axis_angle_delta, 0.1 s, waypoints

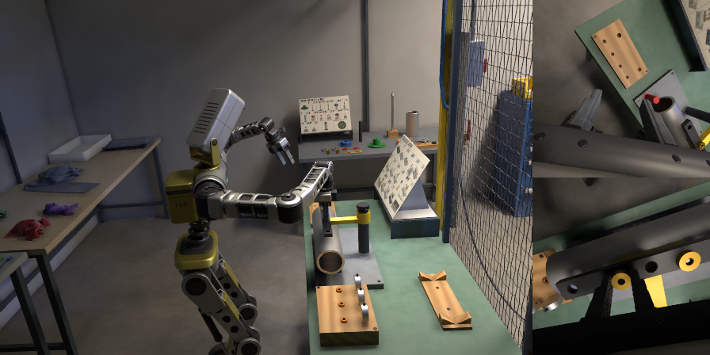R 483 -108 1005, 0 0 -100, 21 98 0, 26. L 392 340 1100, 41 0 -91, 55 -80 25, 56. Base. Camera 202 -1639 1775, 4 94 -35, 99 -8 -10

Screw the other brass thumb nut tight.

right position: 0.0 0.0 0.1; rotation: 0.00 0.00 -1.00 51.7; gripper: 1.3
left position: 0.0 0.0 0.0
base: 0.0 0.0 0.0
